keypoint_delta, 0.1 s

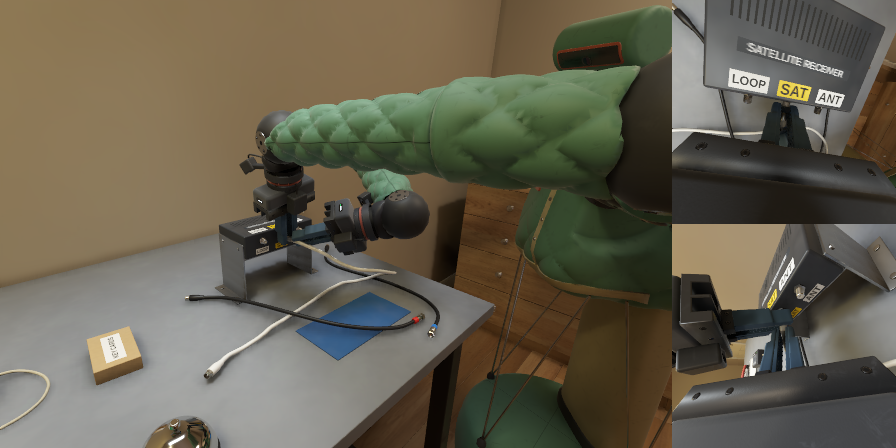R -66 256 668, -93 31 21, 37 80 48, 6. L -95 259 683, -3 96 29, 69 -19 70, 11. Camera 383, 1 32 95, 100 -2 0

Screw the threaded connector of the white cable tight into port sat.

R499500500503505504498495498 L510498511473508473487499487
